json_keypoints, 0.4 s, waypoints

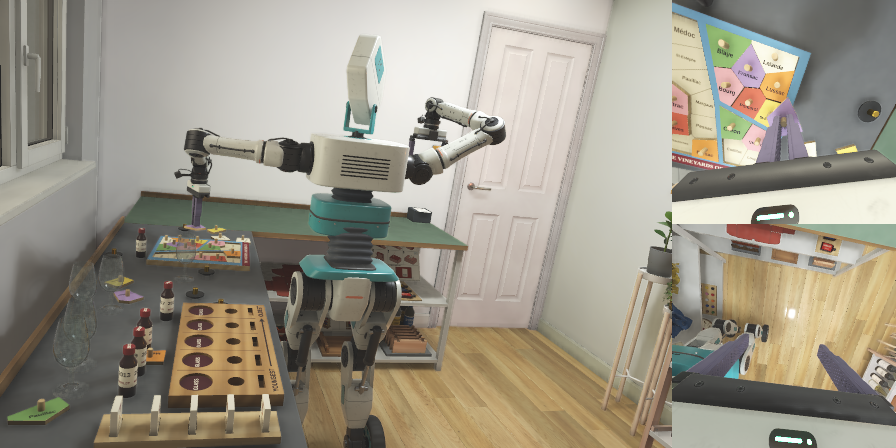R 282 -373 423, 0 0 -100, 0 -100 0, 128. L 420 530 92, 1 1 -100, 93 37 1, 11. Base. Camera -1669 540 614, 94 -27 -22, -25 -96 13
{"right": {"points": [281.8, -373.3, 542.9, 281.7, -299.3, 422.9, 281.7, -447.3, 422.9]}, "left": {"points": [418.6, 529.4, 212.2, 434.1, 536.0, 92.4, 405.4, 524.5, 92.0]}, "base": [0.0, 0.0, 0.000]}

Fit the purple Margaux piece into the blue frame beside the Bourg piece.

{"right": {"points": [281.6, -373.4, 542.9, 281.7, -299.4, 422.9, 281.7, -447.4, 422.9]}, "left": {"points": [271.7, 510.4, 202.0, 281.3, 511.2, 82.0, 261.3, 509.6, 82.0]}, "base": [0.2, 0.0, 0.000]}
